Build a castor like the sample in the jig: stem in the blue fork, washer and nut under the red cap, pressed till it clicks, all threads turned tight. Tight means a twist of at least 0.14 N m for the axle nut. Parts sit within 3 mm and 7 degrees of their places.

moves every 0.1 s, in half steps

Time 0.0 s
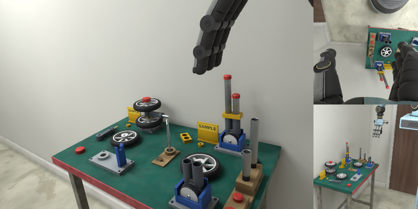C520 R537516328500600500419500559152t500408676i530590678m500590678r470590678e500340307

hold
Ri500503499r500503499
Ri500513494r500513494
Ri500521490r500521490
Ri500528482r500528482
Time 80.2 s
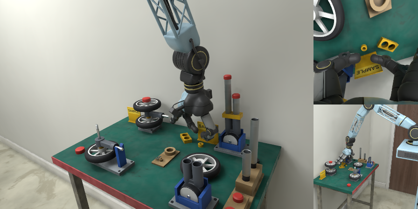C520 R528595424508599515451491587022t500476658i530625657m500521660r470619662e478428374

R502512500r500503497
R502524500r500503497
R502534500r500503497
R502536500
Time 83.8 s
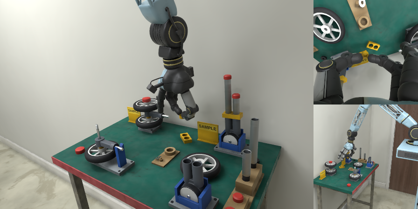C520 R514574422508598515451491587011t500481658i530595676m500515660r470595676e464408370

R394464490
R392472488
R390476488
R388482488
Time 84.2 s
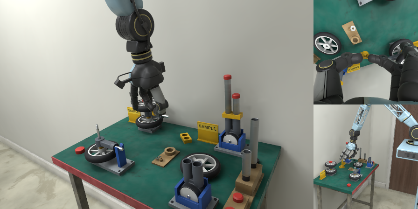C520 R488567420509598515451491587011t500481658i530595676m500515660r470595676e450397369

R388486488
R388490488
R388492488
R388496488
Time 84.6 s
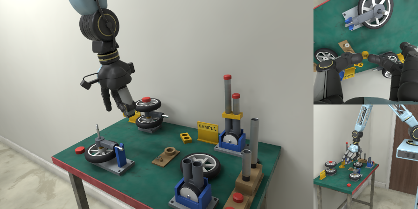C520 R465565417509599515451491587011t500481658i530595676m500515660r470595676e435391369

R392500488
R400502491
R418508491
R442512492
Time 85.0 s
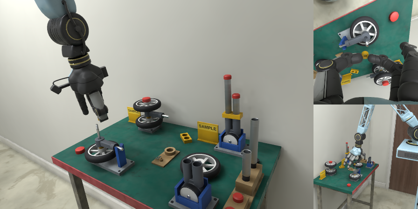C520 R447566416509599515451491587011t500481658i530595676m500515660r470595676e421389371

R466510495
hold
R498502500500500502500
hold
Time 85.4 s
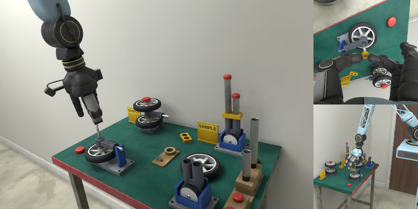C520 R442567415508599514451491587011t500481658i530595676m500515660r470595676e419390372

hold
R500500500
R500504500
R502508500
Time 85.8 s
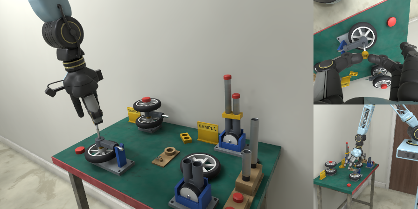C520 R443568415508599514451491587011t500481658i530595676m500515660r470595676e420390372

R502510500
R500510500
R498510500
R500510500
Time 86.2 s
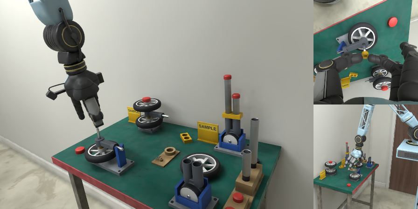C520 R443570415508599514451491587011t500481658i530595676m500515660r470595676e421392373

R500510500
R500508500
hold
hold
hold
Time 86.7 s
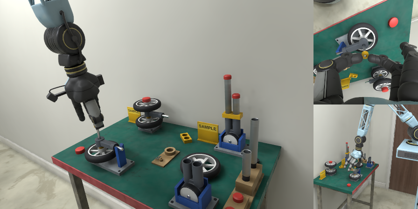C520 R443572415508599514451491587011t500481658i530595676m500515660r470595676e422393374

R500512498
R500528498
R502540500
R500544500
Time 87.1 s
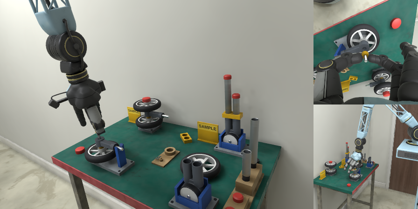C520 R443577415508599514451491587011t500481658i530595676m500515660r470595676e425397377

R500538500
R500526500t500504498m500493497
R500512500t500501499m500498499
R500504498t500499500m500501500
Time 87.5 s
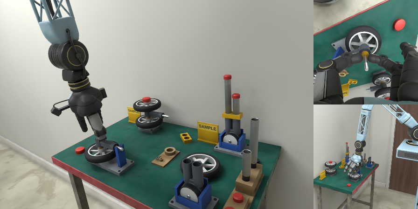C520 R443583415508599514451491587011t500481658i530595676m500515660r470595676e428402381

hold
Rt500498500m500502500
Rt500497500i500508496m500504500r500508496
Rt500495500i500517491m500506500r500519490
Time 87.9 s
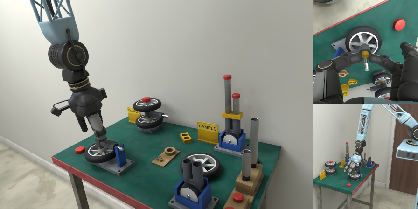C520 R443583415508599514451491587015t500479658i530598675m500517660r470598674e428402381

Rt500497500i500521487r500520488
Ri500519487r500517489
Ri500513490r500511492
Ri500510492r500509492
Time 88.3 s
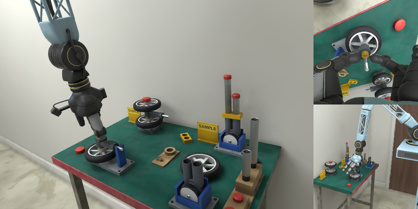C520 R443583415508599514451491587022t500476658i530618662m500521660r470619662e428402381

Rr500506495
Rr500505496
hold
Rr500503497
